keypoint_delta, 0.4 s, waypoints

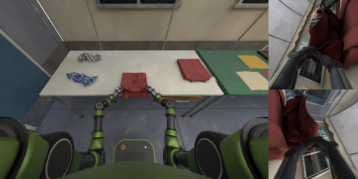R 123 648 467, -70 -41 59, 18 -89 -42, 0, tips 0 -6 145, 12 -2 145, -12 7 147. L -115 648 459, 69 -41 59, 17 89 42, 0, tips 0 6 145, 12 -1 145, -12 -6 147. Base. Head 0 55. Camera 1518, 0 82 57, 100 0 0

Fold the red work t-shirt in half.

R501502498499500501499500501t500516492i500491495m500486493 L500502498500501499500501500t500469479i500522486m500527484 B500500500 E500499
